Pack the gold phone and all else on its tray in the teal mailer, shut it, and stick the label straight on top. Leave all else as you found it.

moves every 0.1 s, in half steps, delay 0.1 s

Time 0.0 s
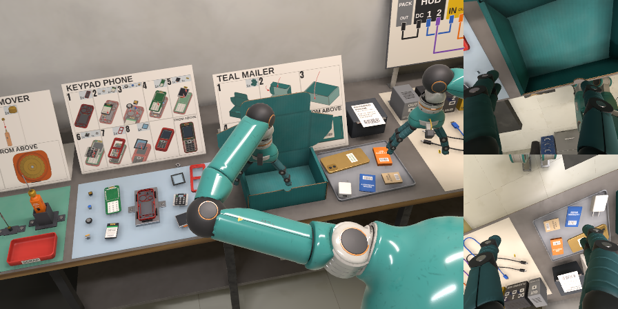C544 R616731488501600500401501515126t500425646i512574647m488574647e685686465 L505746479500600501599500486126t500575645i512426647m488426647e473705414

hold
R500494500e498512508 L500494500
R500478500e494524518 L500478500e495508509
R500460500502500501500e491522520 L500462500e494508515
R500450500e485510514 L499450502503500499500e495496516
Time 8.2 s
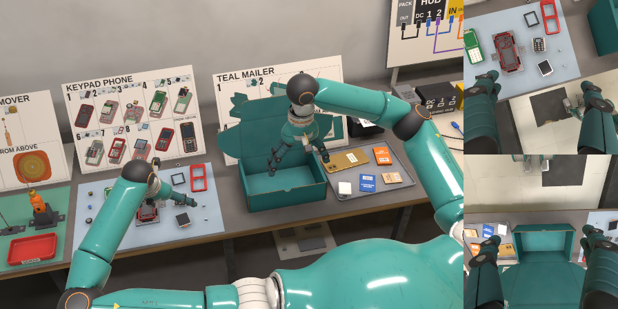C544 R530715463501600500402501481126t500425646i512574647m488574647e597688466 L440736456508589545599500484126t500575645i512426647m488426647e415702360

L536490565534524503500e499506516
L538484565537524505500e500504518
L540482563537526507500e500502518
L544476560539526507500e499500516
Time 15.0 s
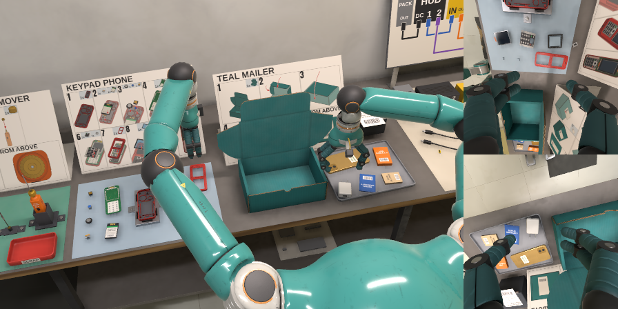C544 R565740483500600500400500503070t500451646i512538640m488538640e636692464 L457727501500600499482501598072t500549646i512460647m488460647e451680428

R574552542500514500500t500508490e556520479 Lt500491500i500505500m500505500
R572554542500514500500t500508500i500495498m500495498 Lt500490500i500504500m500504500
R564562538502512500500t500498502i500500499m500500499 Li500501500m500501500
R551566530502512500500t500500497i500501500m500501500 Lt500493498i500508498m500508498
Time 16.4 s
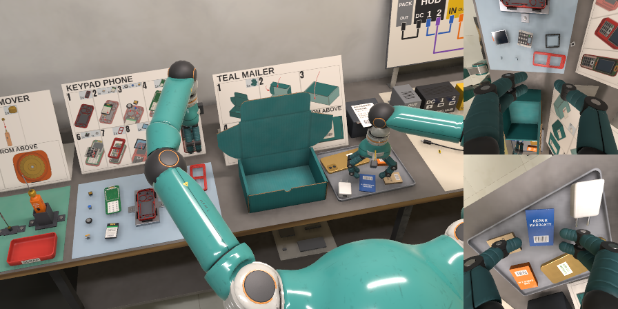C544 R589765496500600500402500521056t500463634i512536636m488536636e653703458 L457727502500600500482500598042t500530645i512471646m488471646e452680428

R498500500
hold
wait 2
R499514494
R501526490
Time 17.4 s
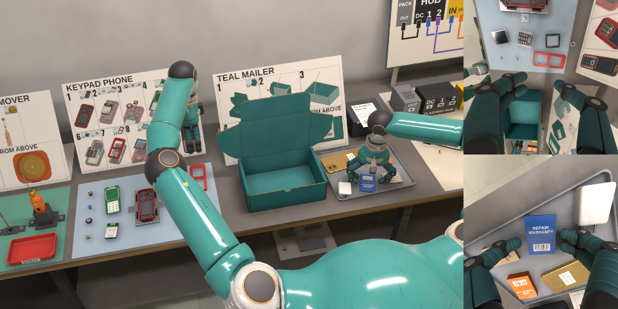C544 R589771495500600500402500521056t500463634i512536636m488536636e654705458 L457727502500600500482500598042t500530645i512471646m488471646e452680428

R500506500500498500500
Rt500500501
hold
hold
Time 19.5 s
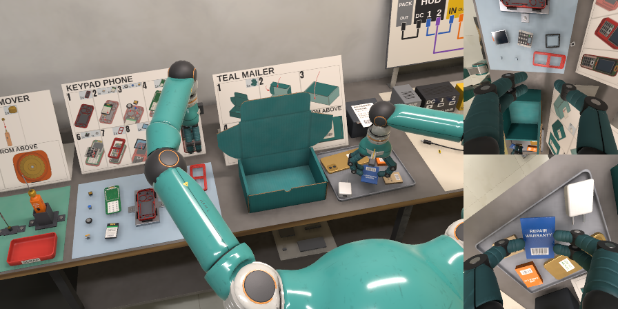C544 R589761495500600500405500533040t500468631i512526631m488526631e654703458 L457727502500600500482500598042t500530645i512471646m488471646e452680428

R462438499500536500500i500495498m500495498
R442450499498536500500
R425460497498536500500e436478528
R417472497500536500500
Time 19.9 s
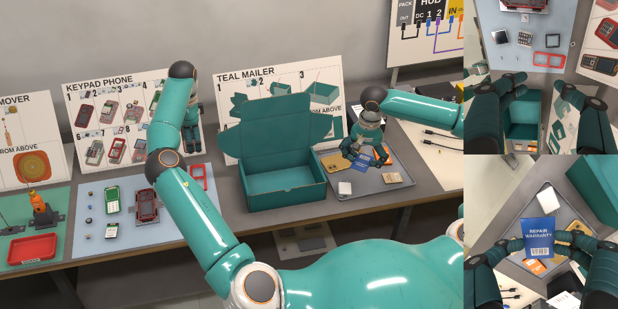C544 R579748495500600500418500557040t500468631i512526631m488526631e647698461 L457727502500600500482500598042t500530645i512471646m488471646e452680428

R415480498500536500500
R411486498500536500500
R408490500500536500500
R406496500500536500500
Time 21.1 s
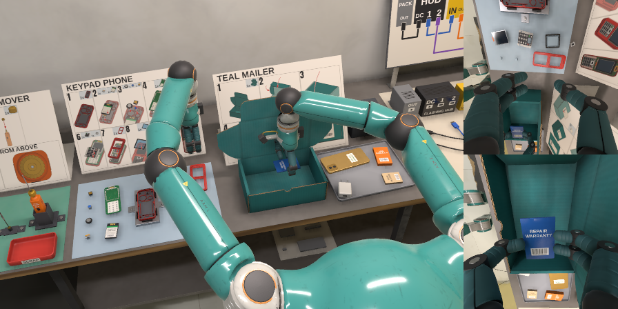C544 R525750495500600500481500598040t500468631i512526631m488526631e595696467 L457727502500600500482500598042t500530645i512471646m488471646e452680428

R490580501500502500500e494538501
R496576502e502534500
R500566500
R500546500
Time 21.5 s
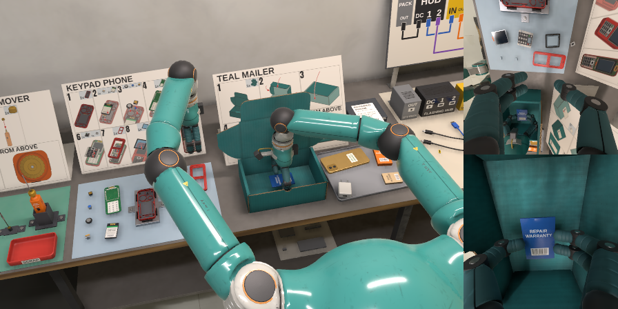C544 R523766496500600500483500598040t500468631i512526631m488526631e591704467 L457727502500600500482500598042t500530645i512471646m488471646e452680428

R500530500
R500520500
R500516500
R500510500
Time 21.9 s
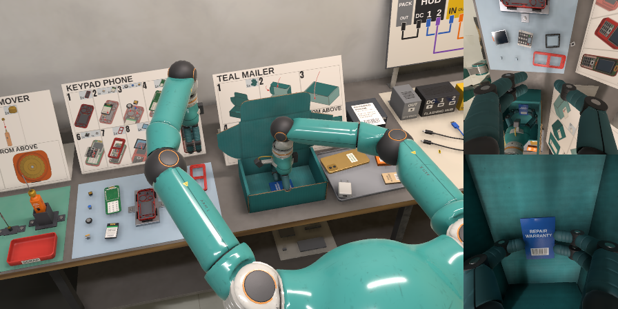C544 R522773495500600500482500598040t500468631i512526631m488526631e591709467 L457727502500600500482500598042t500530645i512471646m488471646e452680428

hold
hold
R502502500t500503499i500498499m500498499
Rt500500501i500500501m500500501
R502500500t500499501i500502500m500501500
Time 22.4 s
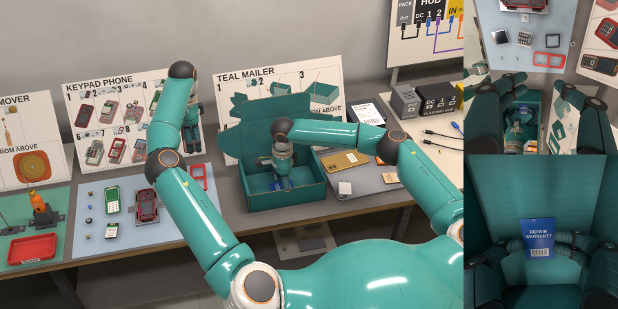C544 R522773495500600500482500598040t500468630i512526631m488526631e591709467 L457727502500600500482500598042t500530645i512471646m488471646e452680428

R500498500t500497504i500503500m500503500
R500488500t500496506i500505500m500505500
R500474500t500493510i500511508m500512508
R500452500t500484512i500514515m500514515
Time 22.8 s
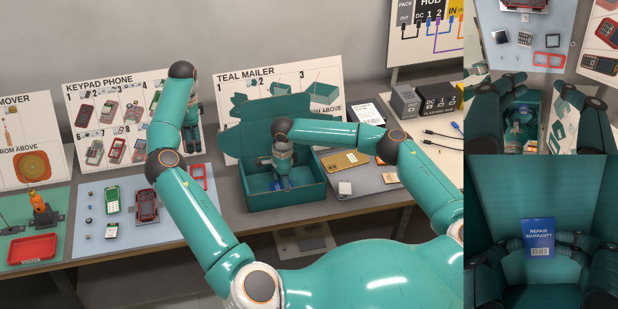C544 R522772495500600500482500598046t500465634i512529631m488528631e591709467 L457727502500600500482500598042t500530645i512471646m488471646e452680428

R502434500t500485508i500517513m500517513
R506414499t500493504e504452500
R514404501m500506503e510446499
R544418500i500502501m500502501e543454504
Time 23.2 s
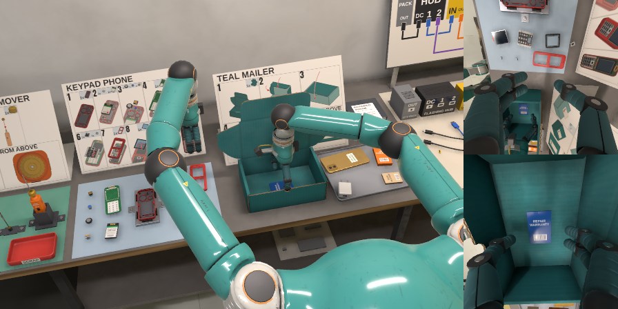C544 R523758495500600500483500598080t500450646i512547646m488547646e592702467 L457727502500600500482500598042t500530645i512471646m488471646e452680428

R578444499t500500499e577468509
R600472501e599486509
R608494500t500499500e605498505
R611500502e606500497
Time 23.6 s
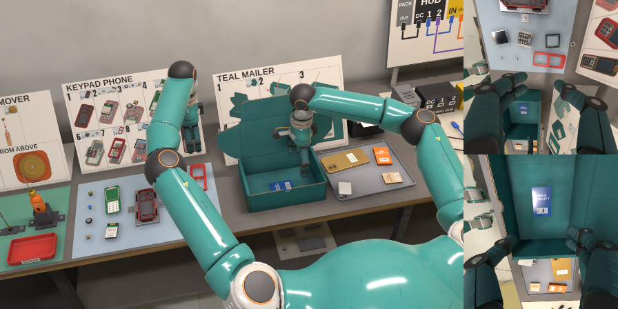C544 R538745495500600500483500598081t500451645i512549647m488549647e607694469 L457727502500600500482500598042t500530645i512471646m488471646e452680428

R611500502500500500500e603498489
R607502508
R602510519
R586518546498494498500
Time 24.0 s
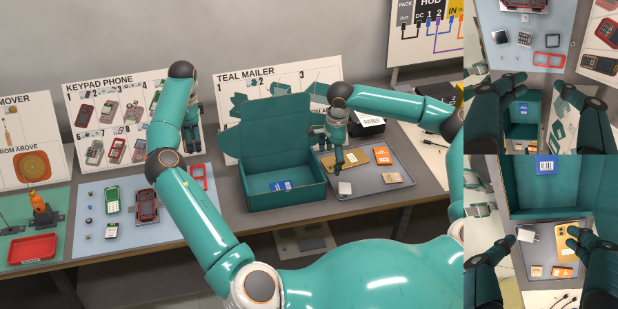C544 R562745496499600501483499598082t500450646i512549647m488549647e630694466 L457727502500600500482500598042t500530645i512471646m488471646e452680428

R563530571498488498500
R539548579500486500500
R521560572500486500500
R508558547502488500500
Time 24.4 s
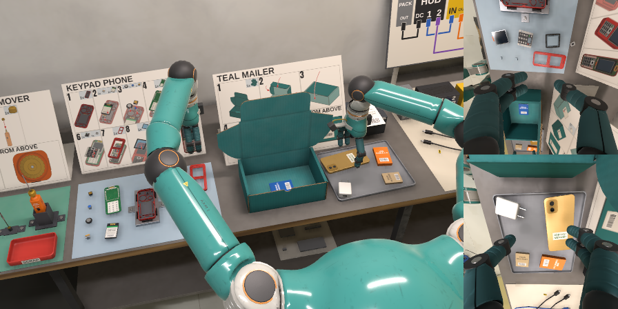C544 R576752509499600499476501597082t500450646i512549647m488549647e637699465 L457727502500600500482500598042t500530645i512471646m488471646e452680428

R502548522502492500500e490516505
R501528508502496500500
R500508502
hold
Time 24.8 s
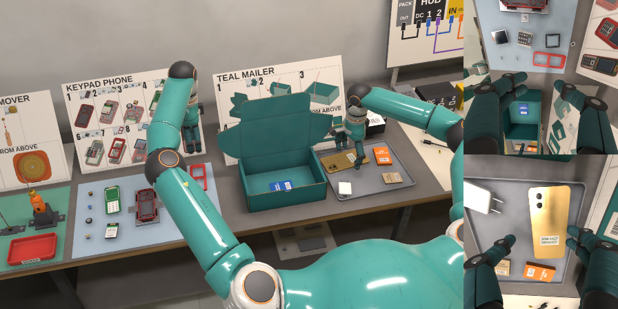C544 R578762516500600499469501595082t500450646i512549647m488549647e634703467 L457727502500600500482500598042t500530645i512471646m488471646e452680428

hold
R494500521500500504500
R486502543503500512500
R480504564506500518500
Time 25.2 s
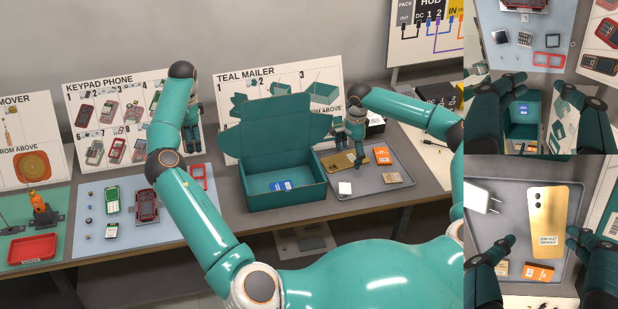C544 R577762517498600500469500595082t500450646i512549647m488549647e633703467 L457726502500600500482500598042t500530645i512471646m488471646e452680428

R475504579508502521500
R475502581508502523500
R478504572508500521500
R485508552505500516500
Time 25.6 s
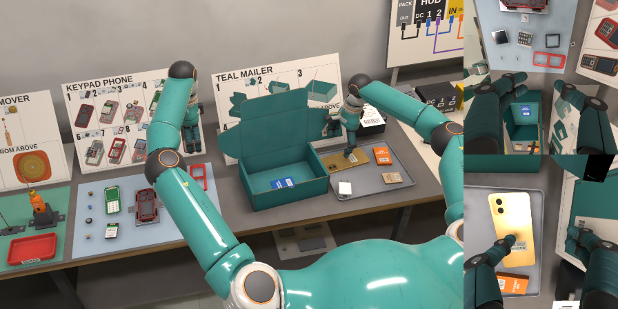C544 R572763533484599504471491595081t500450646i512549647m488548647e624707469 L457727502500600500482500598042t500530645i512471646m488471646e452680428

R489512531m500502500
R495514516502500504500
R499516506m500503500
R504512496
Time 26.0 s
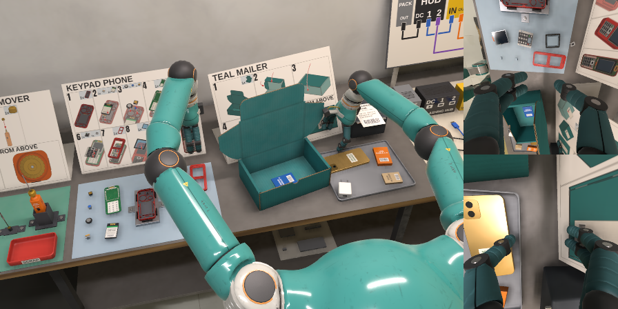C544 R570765541476597506471487595081t500450646i512549647m488548647e616710470 L457727502500600500482500598042t500530645i512471646m488471646e452680428

R505506488
R507502483m500501500
R506500481t500497500m500499500
R505488484500500498500
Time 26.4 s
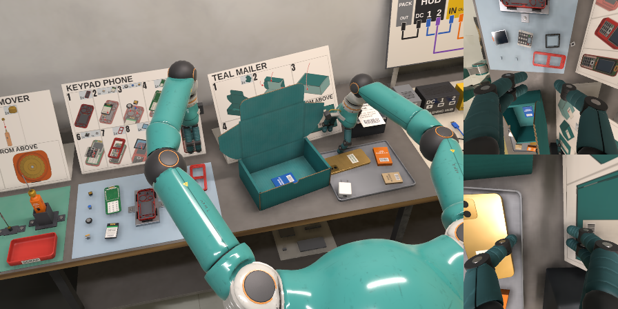C544 R570766539476597507471486595080t500452646i512549647m488550647e620711469 L457727502500600500482500598042t500530645i512471646m488471646e452680428

R505478484497500494500t500497500e510478499
R511484463495500486500t500497499
R519496438494500480500t500499500
R524506428494498476500
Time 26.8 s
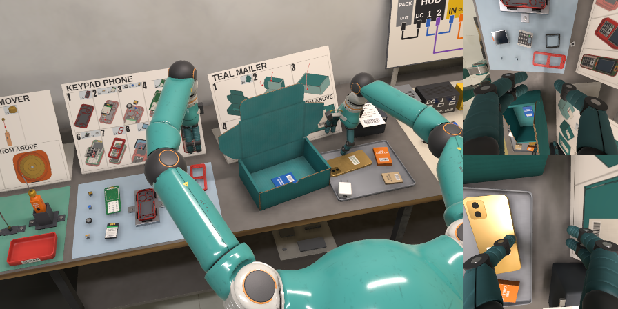C544 R572763533481598505471489595083t500449646i512549647m488549647e625707469 L457727502500600500482500598042t500530645i512471646m488471646e452680428

R522508430492498477500t500501500
R517506442492498481500
R512504459495500486500
R506500479
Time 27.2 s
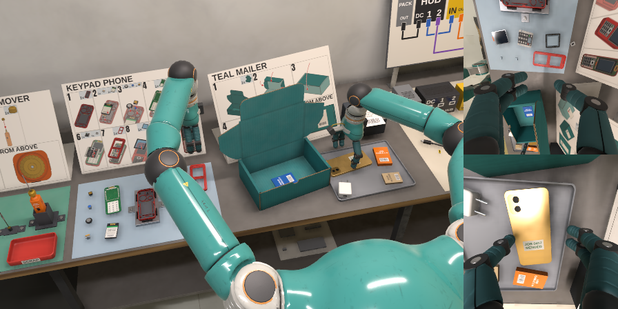C544 R577765519497600501469498595082t500450645i512549647m488549647e633706467 L457727502500600500482500598042t500530645i512471646m488471646e452680428

R501500494498500498500
hold
hold
R498502502500494500500
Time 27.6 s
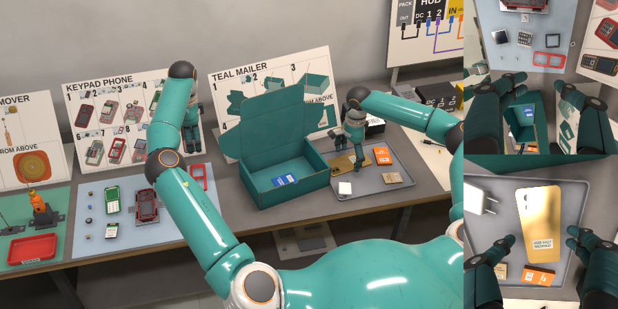C544 R578765516500600500469500595082t500450645i512549647m488549647e634705467 L457727502500600500482500598042t500530645i512471646m488471646e452680428

R496506502500490500500
R496514502
R498520502e498502500
R500518502
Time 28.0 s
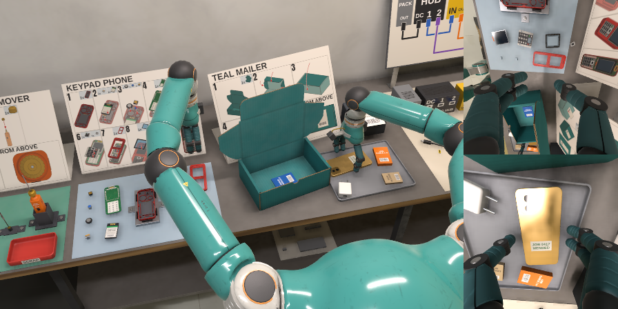C544 R577766516500600499465501594082t500450645i512549647m488549647e633706467 L457727502500600500482500598042t500530645i512471646m488471646e452680428

R500512500
R500512498
R500512500
hold
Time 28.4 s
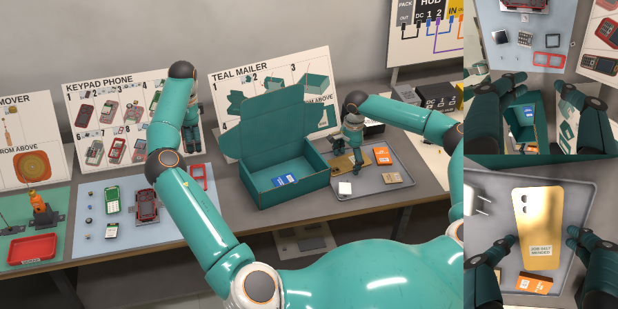C544 R577769517500600500465500594082t500450645i512549647m488549646e633707467 L457727502500600500482500598042t500530645i512471646m488471646e452680428

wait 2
L500500502
Rt500504500i500496500m500495500
Rt500510494i500488490m500487490
Rt500512491
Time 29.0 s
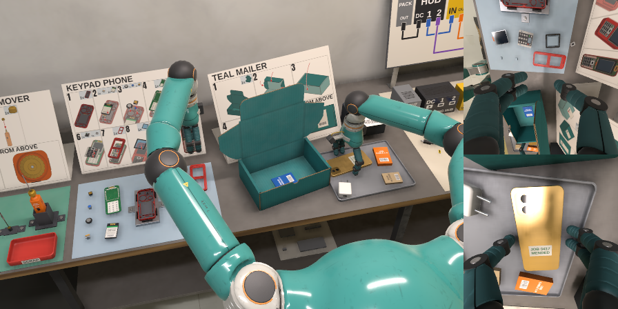C544 R577769517500600500465500594082t500450645i512549647m488549646e633707467 L457727502500600500482500598042t500530645i512471646m488471646e452680428

Rt500512491i500487486m500487486
Rt500512494i500498501m500498501
Rt500514501i500495504m500495504
Rt500508503i500497505m500497505
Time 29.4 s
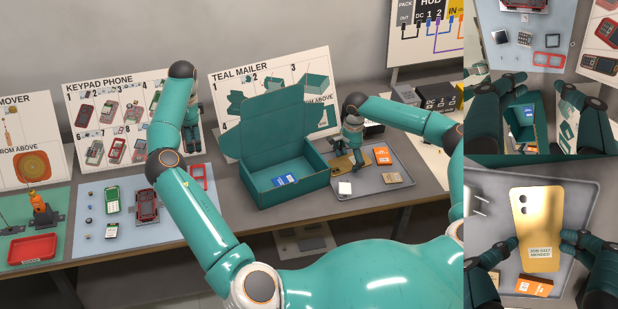C544 R577770517500600499465501594060t500459636i512536635m488536635e633707467 L457726502500600500482500598042t500530645i512471646m488471646e452680428

Rt500505500i500496499m500496499
Rt500506498i500495497m500495497
hold
R500508500t500508498i500494498m500494498
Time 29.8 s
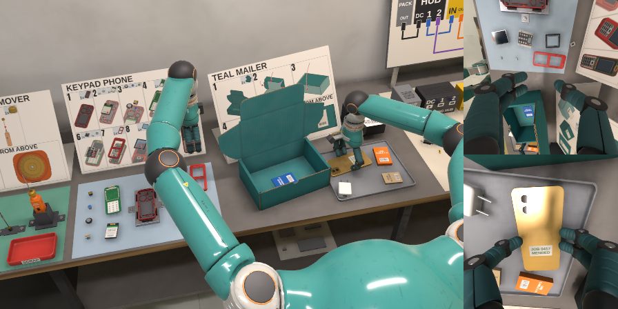C544 R577769517500600499465501594055t500463638i512536639m488536638e632707467 L457727502500600500482500598042t500530645i512471646m488471646e452680428

R500496500
R500484500t500509497i500493498m500492498
R500470500
R500460500t500511496i500491497m500491497
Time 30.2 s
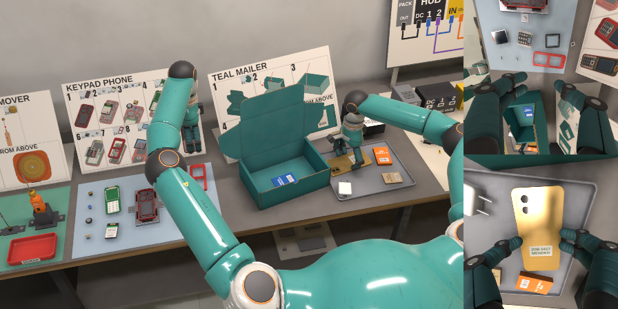C544 R577768517500600499465501594055t500463638i512536638m488536638e632706467 L457727502500600500482500598042t500530645i512471646m488471646e452680428

R502442498
R498426496500498500500t500513495
R477416492t500515495i500490497m500490497
R455420486e466460503
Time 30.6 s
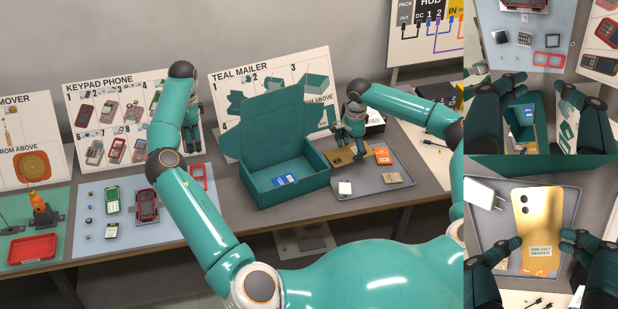C544 R577756516500600499464500593055t500463637i512535637m488535637e633701467 L457726502500600500482500598042t500530645i512471646m488471646e452680428

R426444477e446466507
R407472474500498498500t500517494i500488497m500488497
R397490471
R397500471500498500500
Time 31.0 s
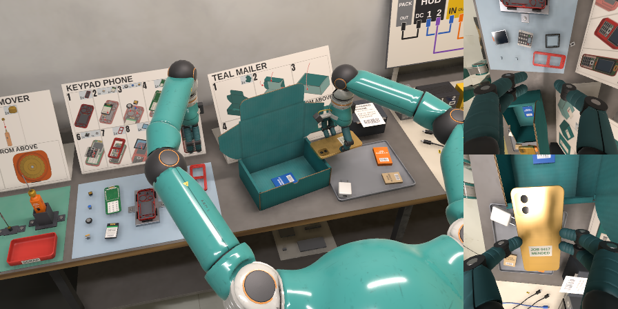C544 R562744512500600500464500593055t500463637i512535637m488535637e622695468 L457726502500600500482500598042t500530645i512471646m488471646e452679428

R397498471t500519493i500487496m500487496
R397502473
R401514473t500520492i500486496m500486496e415500492
R411530476500498502500
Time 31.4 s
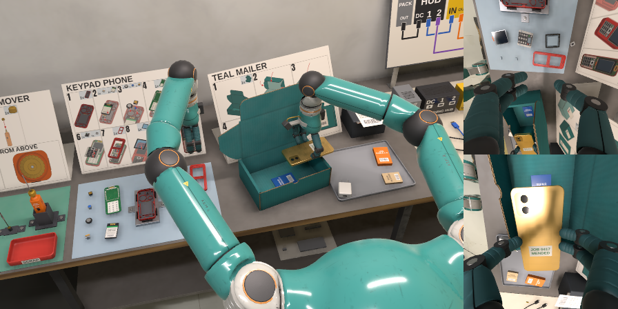C544 R540744506500600500463501593055t500463637i512535637m488535637e603695468 L457726502500600500482500598042t500530645i512471646m488471646e452680428

R436552482t500522492i500485496m500485496
R463570489
R484574497500500500500t500523491i500484495m500484495
R496568500
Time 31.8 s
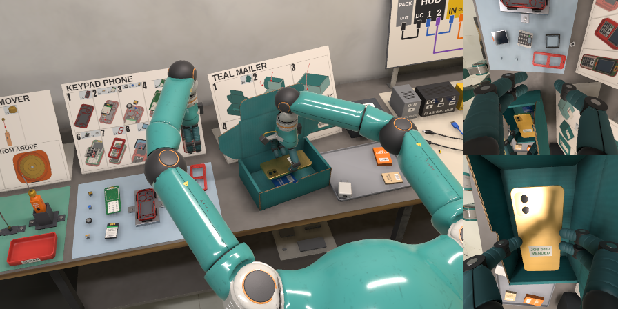C544 R525755502500600500462500592055t500463637i512535637m488535637e591700467 L457727502500600500482500598042t500530645i512471646m488471646e452680428

R500548500t500524490i500482495m500483495
R500530498
R500518500t500526489i500481494m500482494
R500516500
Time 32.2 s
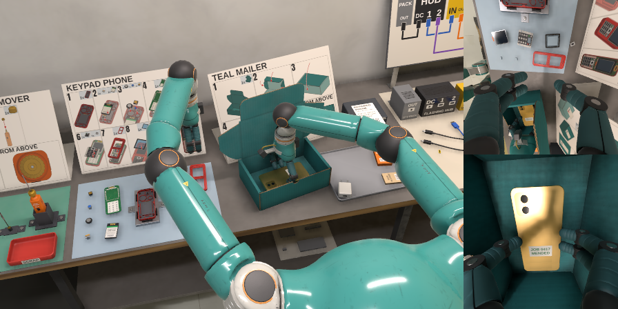C544 R525766502500600500462500592055t500463637i512535637m488535637e590707467 L457727502500600500482500598042t500530645i512471646m488471646e452680428

R500510500
hold
hold
Rt500521492i500485496m500485496
Rt500507498i500495499m500495499
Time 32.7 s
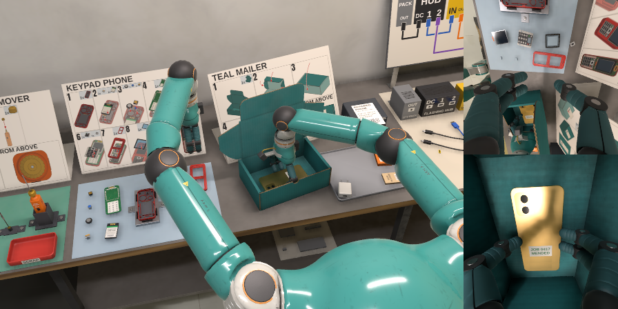C544 R525768502500600500462500592055t500463637i512535637m488535637e590708467 L457727502500600500482500598042t500530645i512471646m488471646e452680428

R500496500t500499501i500501501m500501501
R500494500t500498503i500502504m500502504
R500488500t500497505i500504505m500504505
R502480500t500490508i500506507m500509508e498482502
R502464500t500491506i500509506m500509506
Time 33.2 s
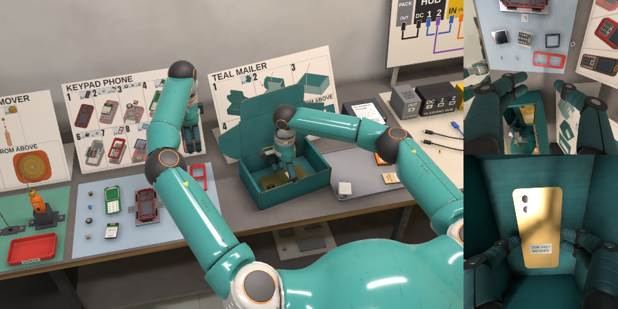C544 R525766502500600500462500592062t500460641i512539642m488539642e590707467 L457727502500600500482500598042t500530645i512471646m488471646e452680428

R502446500t500493503
R501430494
R505422486m500501500
R508434479t500500499
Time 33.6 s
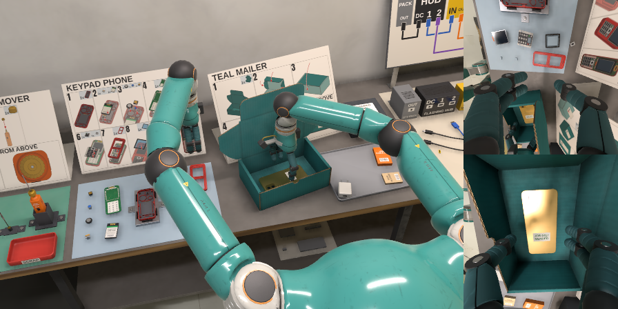C544 R525754501500600500462500592079t500451646i512547647m488547647e591701467 L457726502500600500482500598042t500530645i512471646m488471646e452680428

R510456477
R507478485
hold
R500500500
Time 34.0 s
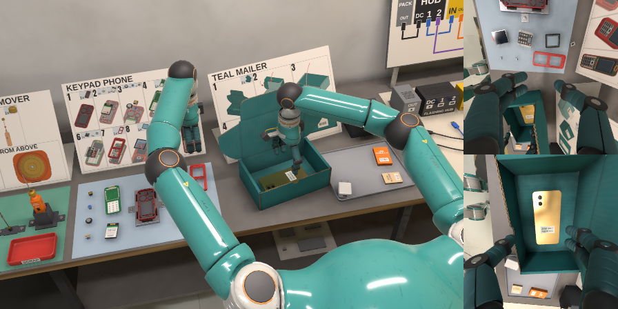C544 R527745497500600500462500592079t500451645i512547647m488547646e594696467 L457727502500600500482500598042t500530645i512471646m488471646e452680428

hold
Ri500501500
Rt500496501i500504500m500504501
Rt500488503i500513502m500513502
Rt500479501i500519501m500521501
Rt500482500i500518500m500521499
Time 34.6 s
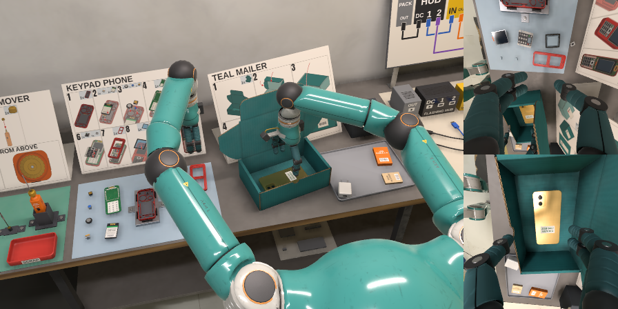C544 R527745497500600500462500592096t500443647i512556648m488556648e594696467 L457727502500600500482500598042t500530645i512471646m488471646e452680428

Rt500486498i500514498
Rt500492498
Rt500496499
hold
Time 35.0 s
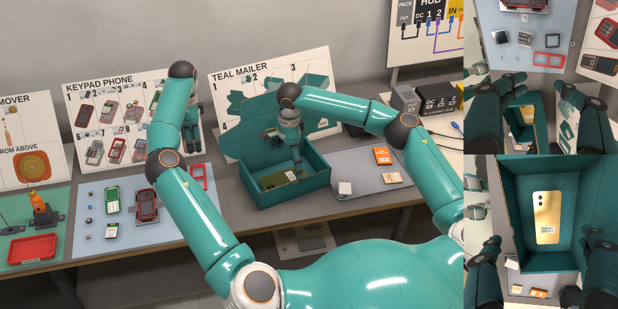C544 R527745497500600500462500592126t500426646i512573647m488573647e594696467 L457727502500600500482500598042t500530645i512471646m488471646e452680428

R504500500t500505500i500496500m500496500
R521500508500502500500t500512500i500488500m500488500
R542500522500506500500t500512500i500488500e537492505
R565500534500510500500t500510499i500489499m500490499
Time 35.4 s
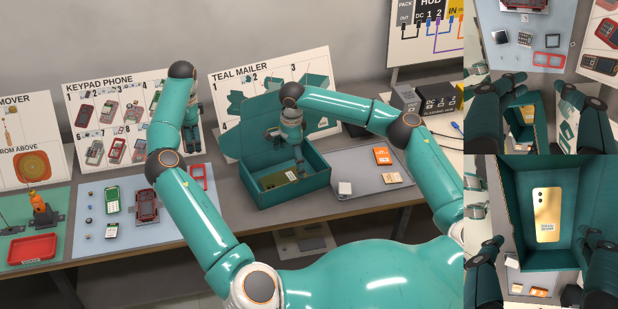C544 R530745499500600500463500593114t500433646i512565647m488565647e596696467 L457727502500600500482500598042t500530645i512471646m488471646e452680428

R582498543500512500500t500507500i500489500m500490500
R592500546500512500500t500506500i500496500m500496500
R597500548500512500500t500505500i500495500m500495500
R597500548502512500500t500500501
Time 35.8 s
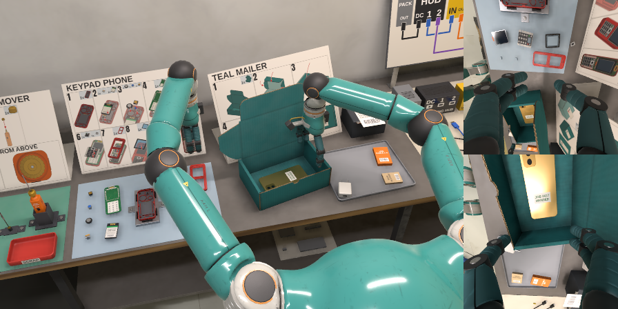C544 R548745508500600500471500596095t500443646i512555647m488556647e609695469 L457727502500600500482500598042t500530645i512471646m488471646e452680428

R597500548502512500500t500508501i500488500m500488500
R598504543500512500500t500502500i500499500m500498500e562500492
R600508537500514500500t500502499i500499500m500498500e561498491
R603512531500514500500t500499499i500505500m500504500e563502488
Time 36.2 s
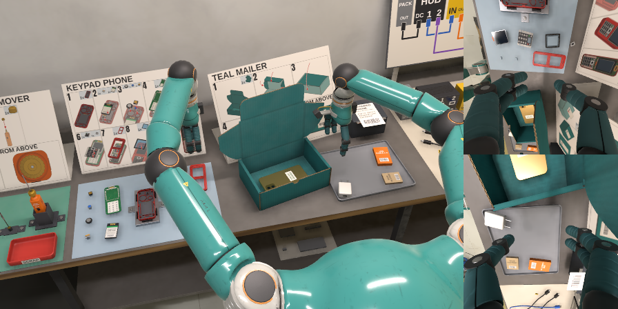C544 R569746517500600500480500598084t500447646i512548647m488549647e623696468 L457727502500600500482500598042t500530645i512471646m488471646e452680428

R602516523502512500500i500503500e571506482
R604520515502512500500e570506480
R603528507500514500500
R593538506500514500500
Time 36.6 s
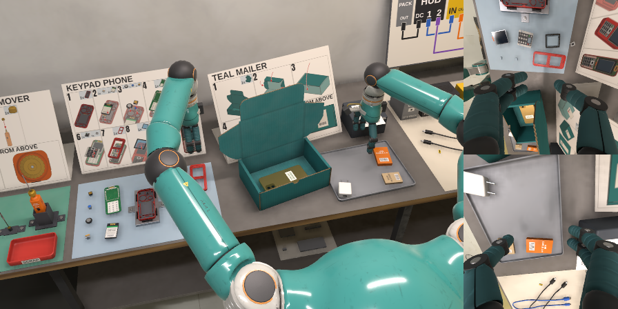C544 R592750522499600501490499600088t500447646i512552647m488552647e638697465 L457726502500600500482500598042t500530645i512471646m488471646e452680428

R579550505500512498500
R551550504502510500500
R522544500500508500500
R508528499
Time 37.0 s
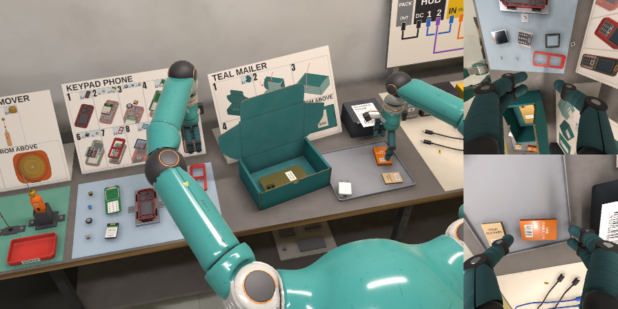C544 R606760522500600502499498600088t500447646i512552647m488552647e649701460 L457727502500600500482500598042t500530645i512471646m488471646e452680428

hold
hold
hold
R500512498t500501500i500499500m500499500
R500524496
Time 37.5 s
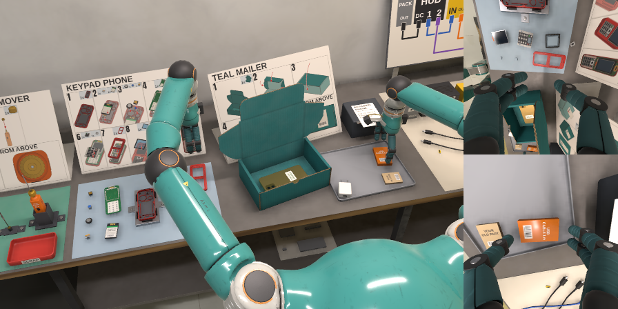C544 R607762522500600501500499600088t500447646i512552647m488552647e649703460 L457726502500600500482500598042t500530645i512471646m488471646e452680428

R500528496
R500522498
R500516500
R500512500
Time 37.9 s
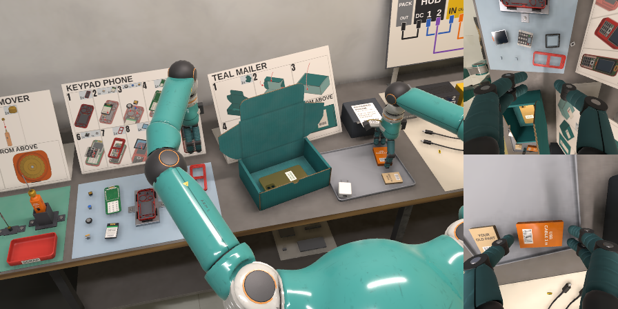C544 R607767522500600501500499600086t500448646i512551647m488551647e650705460 L457727502500600500482500598042t500530645i512471646m488471646e452680428

hold
R500502500
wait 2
Rt500508500i500492500m500492500
Rt500511500i500488500m500488500
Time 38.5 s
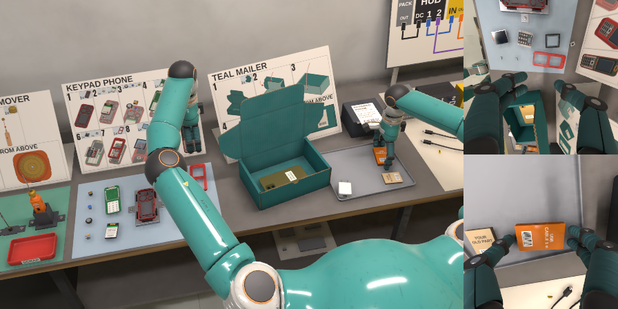C544 R607769522500600501500499600086t500448646i512551647m488551647e650706460 L457727502500600500482500598042t500530645i512471646m488471646e452680428

Rt500510500i500488500m500489500
Rt500498500i500494500
Rt500499500i500498500m500499500
Rt500506500i500496500m500497500
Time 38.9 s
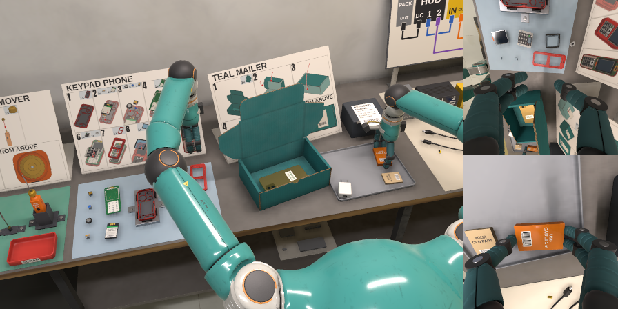C544 R607769522500600501500499600073t500453646i512543647m488543647e650706460 L457727502500600500482500598042t500530645i512471646m488471646e452680428

Rt500511499i500495499m500495499
hold
R500494500t500512499i500491499m500491499
R500482500t500512499i500489499m500490499
